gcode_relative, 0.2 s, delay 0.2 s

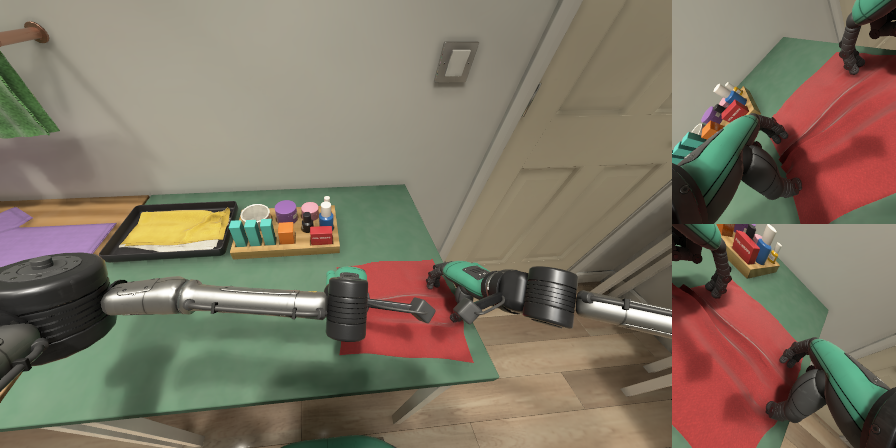R 392 -268 799, 2 1 -100, 98 18 2, 63, tips 15 8 124, 24 86 126, 6 86 125, -10 40 66, -21 39 59. L 393 -71 800, 0 0 -100, -98 18 0, 64, tips 15 -8 124, 24 -87 125, 6 -86 125, -10 -40 66, -21 -39 59. Base. Head -5 36. Camera 150 -8 1280, 71 -7 -70, -9 -100 1

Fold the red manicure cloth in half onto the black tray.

T1 G91 G1 X0.0 Y-0.1 Z-3.2 A0.0 B0.0 C0.0 S62.5
T2 G91 G1 X0.0 Y0.0 Z0.0 A0.0 B0.0 C0.0 S64.2
